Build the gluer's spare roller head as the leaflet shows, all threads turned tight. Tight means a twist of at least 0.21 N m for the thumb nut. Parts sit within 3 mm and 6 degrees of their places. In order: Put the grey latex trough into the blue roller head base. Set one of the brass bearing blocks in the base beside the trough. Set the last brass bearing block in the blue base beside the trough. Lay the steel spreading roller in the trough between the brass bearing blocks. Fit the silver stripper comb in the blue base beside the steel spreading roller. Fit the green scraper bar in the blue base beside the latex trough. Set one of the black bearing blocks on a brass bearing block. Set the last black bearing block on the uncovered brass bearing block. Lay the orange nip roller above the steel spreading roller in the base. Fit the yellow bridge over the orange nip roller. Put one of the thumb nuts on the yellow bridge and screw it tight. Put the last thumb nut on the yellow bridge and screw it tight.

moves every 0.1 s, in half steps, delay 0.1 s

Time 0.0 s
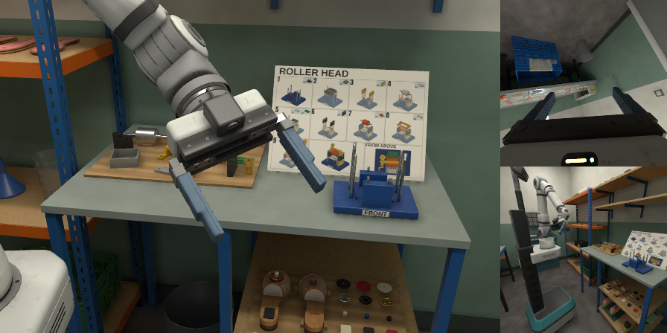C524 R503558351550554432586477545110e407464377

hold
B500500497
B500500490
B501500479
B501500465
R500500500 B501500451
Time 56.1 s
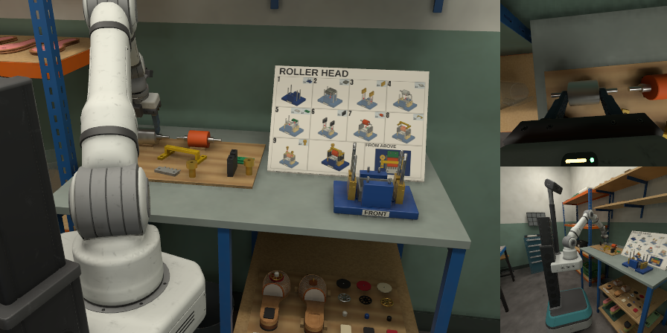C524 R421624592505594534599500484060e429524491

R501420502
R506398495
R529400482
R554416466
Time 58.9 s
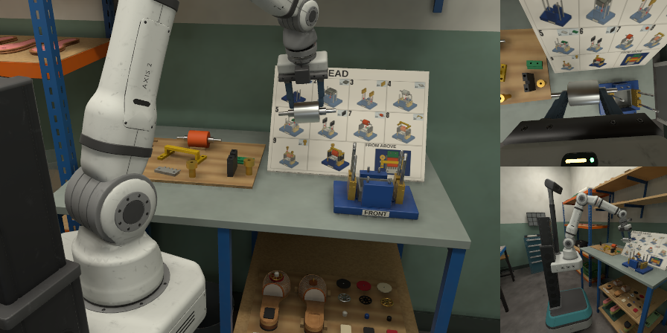C524 R539582520516595528598489483060e468496441

R596498444505500506500
R596498444503500508500
R594500442503498508500
R593504444506498508500
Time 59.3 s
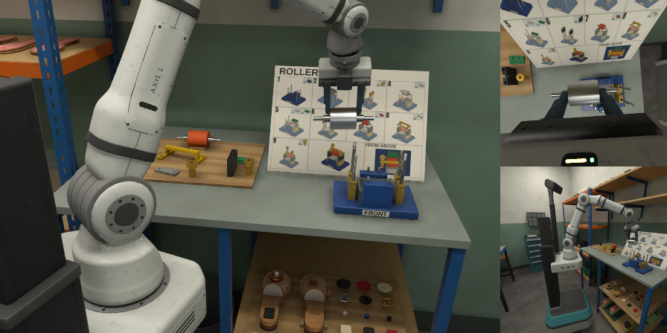C524 R558582508511595531598495483060e480500441

R581520451505500506500
R562538462504500505500
R533560480
R511572491
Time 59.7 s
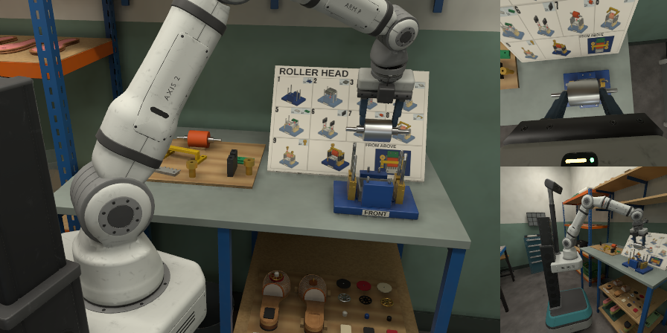C524 R573587499506594534599500484060e489505440

R497576500
R497570500
R499554498
R499534498
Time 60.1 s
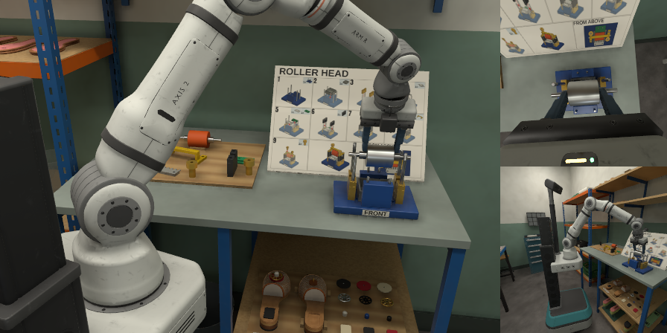C524 R574603498506594534599500484060e494508442

R497512500
R497502500
hold
hold
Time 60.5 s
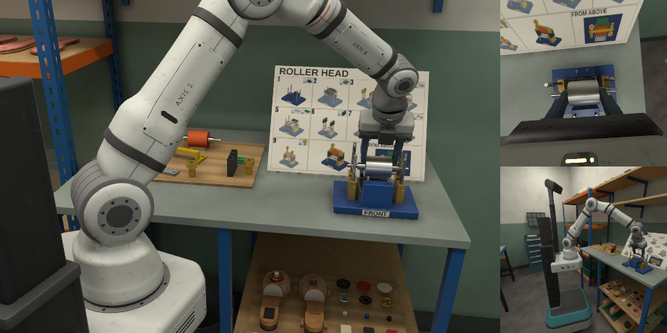C524 R574608498506594534599500484060e496510443

R499506498
R498516497
R498520497501500502500
R499514498
R500512500
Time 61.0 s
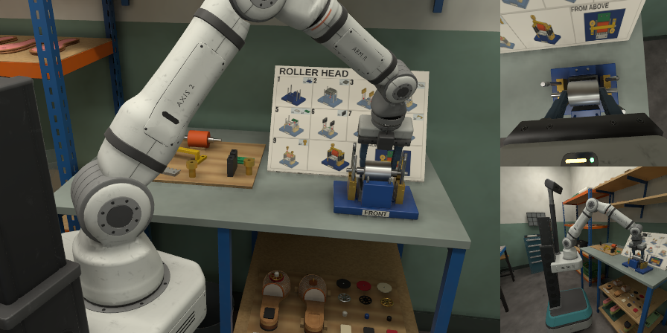C524 R574612498505594534599500484060e497511443

R500512500
R499512498
R499512498
hold
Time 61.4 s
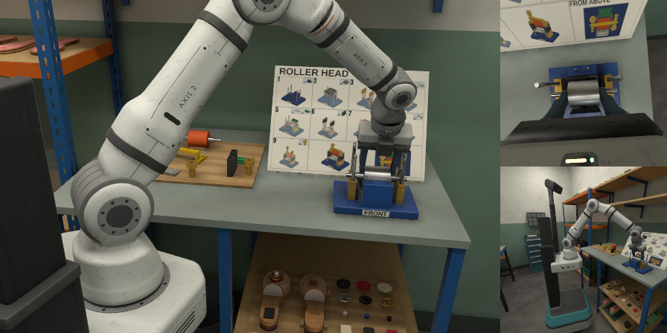C524 R574615498505594534599500484060e499512444

hold
R499494498
hold
R500498500500500500510
R500498500500500500506
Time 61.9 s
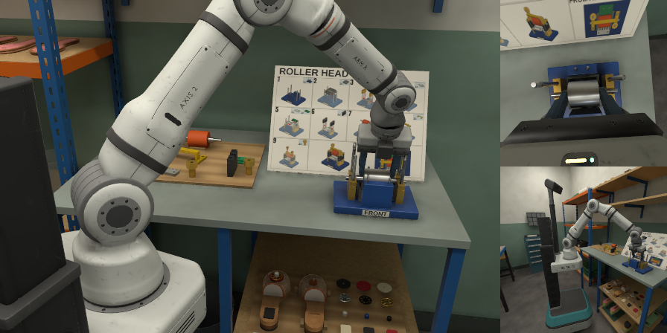C524 R574616498505594534599500484060e499512444

hold
hold
R499498498
R499480498
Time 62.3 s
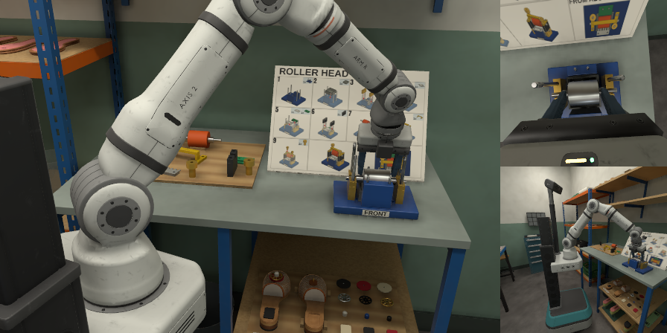C524 R574616498505594534599500484066e499512444

R500454500
R500428500
R498414501
R494406502
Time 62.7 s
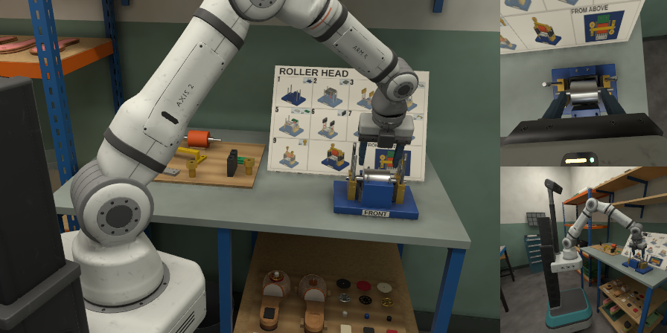C524 R574605498505594534599500484066e495508442

R482412503499502498513
R450446513495504494500
R414480523493506490500
R396504529491508489500
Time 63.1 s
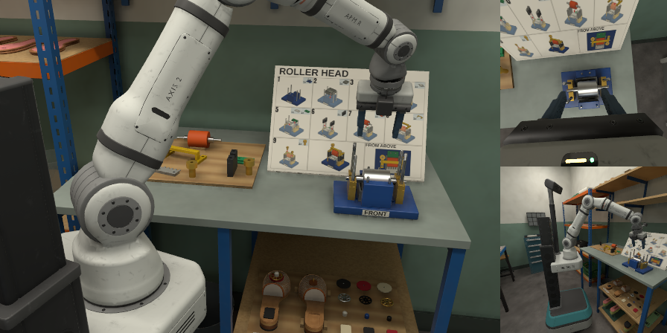C524 R567591500509594532598497482075e483501440

R394510529491510489500
R394514529493508490500
R391514529495508494500
R391512529498508497500
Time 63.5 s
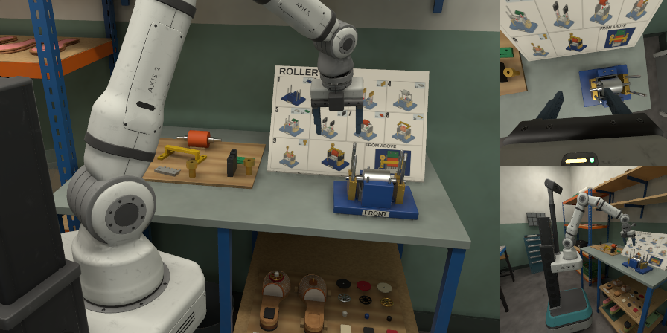C524 R548593506517595527597489476079e471497439

R391512529499506498500
R390512531500506503500
R390512531502506506500
R390512531503506508500
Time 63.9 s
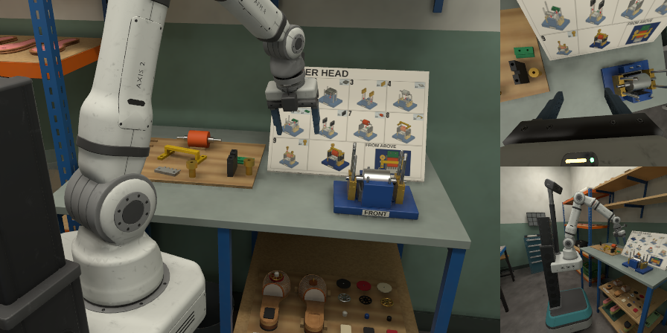C524 R522596513520595524595488471079e458493437

R389512530505504509500
R388512531503504510500
R388512531503504510500
R389514533505506509500
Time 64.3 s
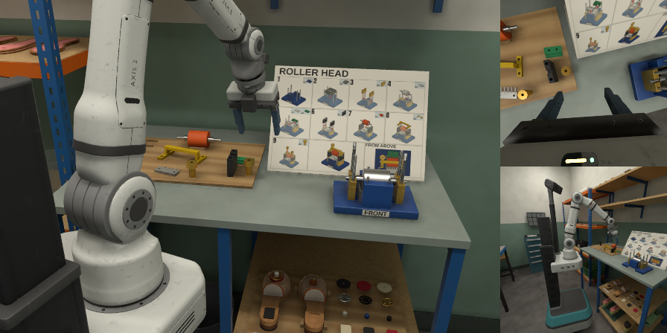C524 R499599520515595526594494467079e452492436

R389518533505506506500
R392520533505506506500
R392520533504504505500
R393522532502506503500
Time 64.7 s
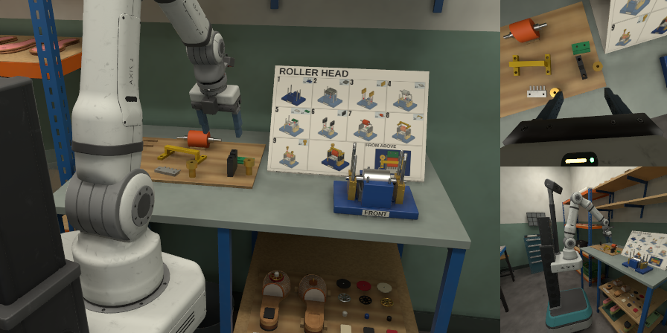C524 R477602527513595529593498463079e447492439

R392524530503506500500
R393526532503506500500
R396528529503506500500
R416536525503504500500
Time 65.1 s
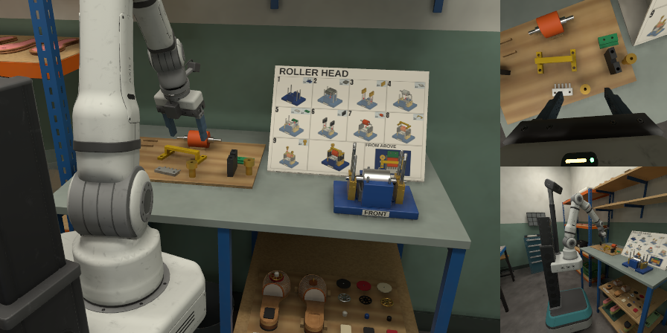C524 R455607534514594530591499459079e442494445

R436540519503504500500
R466538511
R485530504
R497518500
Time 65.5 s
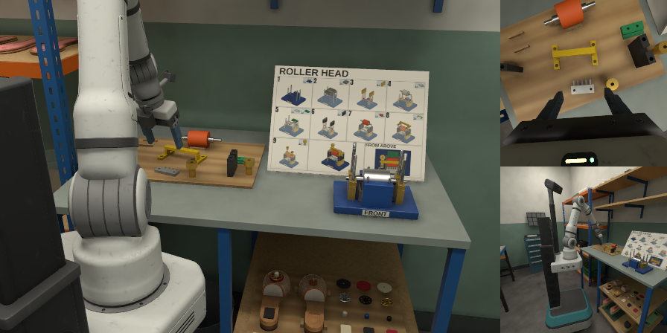C524 R443615537516594530590499457079e439496452

hold
hold
hold
hold
hold
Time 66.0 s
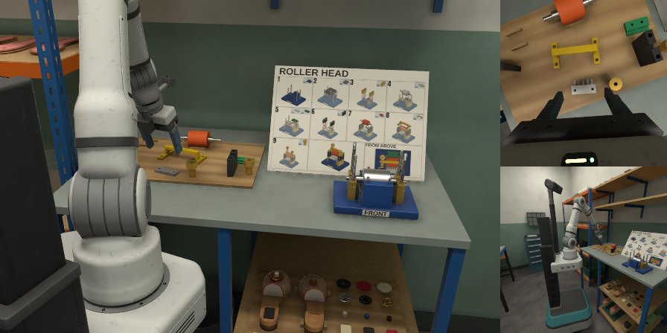C524 R443617537515594531590499457079e439496453

R503500500
hold
R501500502
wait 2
R498516501
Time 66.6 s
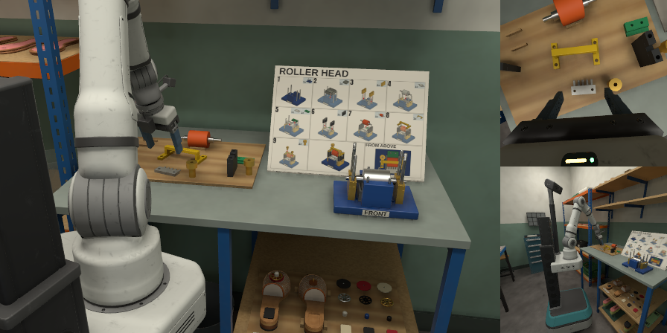C524 R443617538515594531590499457079e439497453

R498534501
R498550501
R499554498
R499548498
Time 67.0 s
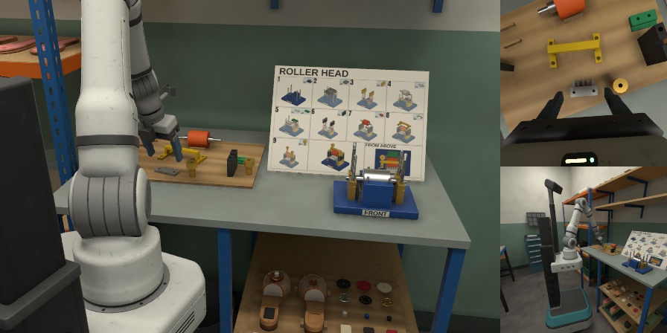C524 R443624538515594530590499457079e438498458

R500538500
R500528500
R499520498
R500510500
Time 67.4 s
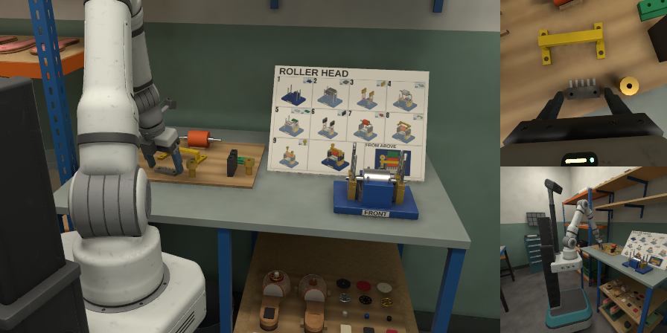C524 R443632538515594530590499457079e438502465

R500504500
hold
R500500500501500502460
R500498500501500502460
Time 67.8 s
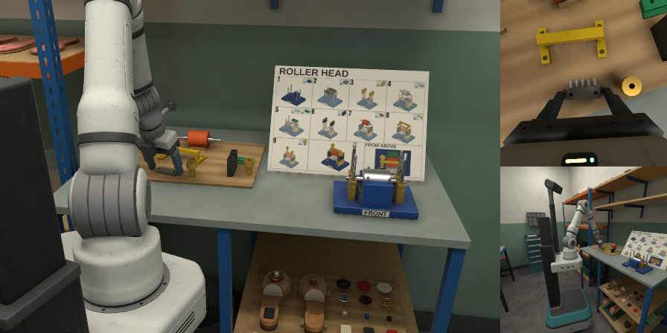C524 R443633538515594531590500457079e438502465

R502498499500500500460
R500500500500500500460
R500500500500500500490
R500500500500500500490
R500500500500500500490
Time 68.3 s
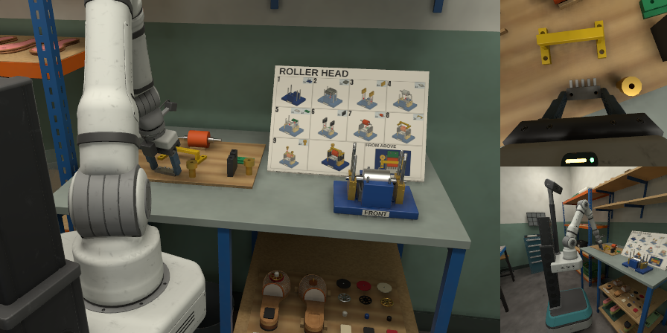C524 R443633538514594531590500457065e438502465

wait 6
R500480500
R500458500
R502428499
R506412498
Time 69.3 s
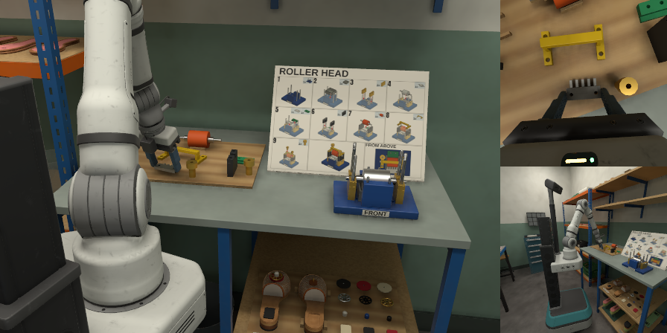C524 R443627538514594531590500457065e438499459

R529408488499498498500
R554418478497496500500
R580440469498496501500
R593458464497494502500
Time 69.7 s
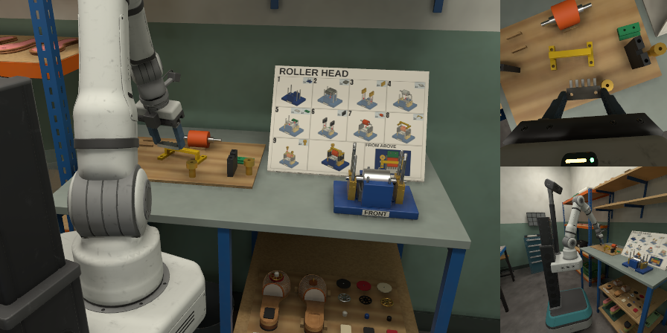C524 R451609535514594531591500459065e443493444

R601468460496494501500
R602468462496494498500
R601470460496494498500
R601472460496494495500
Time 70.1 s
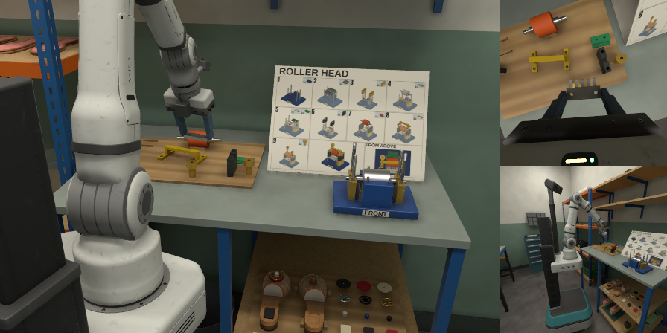C524 R468603527512595529593500462065e446492437

R603474461496494495500
R603476461495494494500
R605478459494496492500
R605480459495496491500
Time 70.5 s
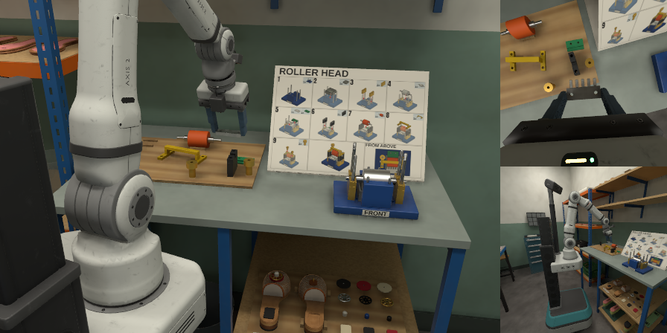C524 R489598519512595527594498466065e449491432

R608482460495494491500
R608484460494494489500
R608486460494496489500
R605486459495496491500
